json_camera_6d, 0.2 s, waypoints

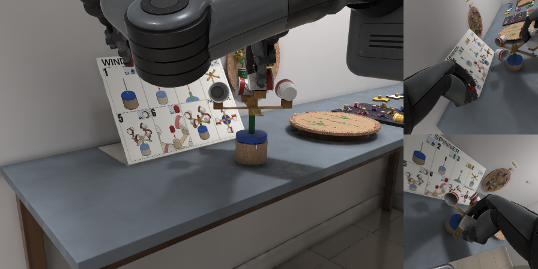R 127 -129 884, 1 94 34, -11 -33 94, 35, tips 17 21 124, 26 72 125, 6 73 125, -13 41 60. L -154 -163 825, 18 95 27, -12 29 -95, 12, tips 17 -32 123, 25 -61 125, 6 -60 124, -13 -41 60. Base. Camera 360, -1 -96 -28
{"right": {"position": [0.127, -0.129, 0.884], "rotation": [-0.993, 0.051, -0.103, -0.114, -0.334, 0.936], "gripper": 0.035, "thumb": [0.017, 0.021, 0.124], "index": [0.026, 0.072, 0.125], "middle": [0.006, 0.073, 0.125], "ring": [-0.013, 0.041, 0.060]}, "left": {"position": [-0.154, -0.163, 0.825], "rotation": [0.978, -0.137, -0.160, -0.115, 0.288, -0.951], "gripper": 0.012, "thumb": [0.017, -0.032, 0.123], "index": [0.025, -0.061, 0.125], "middle": [0.006, -0.060, 0.124], "ring": [-0.013, -0.041, 0.060]}, "base": [0.000, 0.000, 0.000]}

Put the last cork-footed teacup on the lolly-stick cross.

{"right": {"position": [0.128, -0.124, 0.884], "rotation": [-0.993, 0.049, -0.107, -0.117, -0.330, 0.937], "gripper": 0.021, "thumb": [0.017, 0.026, 0.123], "index": [0.026, 0.071, 0.124], "middle": [0.006, 0.070, 0.124], "ring": [-0.013, 0.041, 0.060]}, "left": {"position": [-0.154, -0.163, 0.825], "rotation": [0.978, -0.137, -0.160, -0.115, 0.288, -0.951], "gripper": 0.000, "thumb": [0.017, -0.036, 0.122], "index": [0.025, -0.058, 0.124], "middle": [0.006, -0.059, 0.123], "ring": [-0.013, -0.041, 0.060]}, "base": [0.000, 0.000, 0.000]}
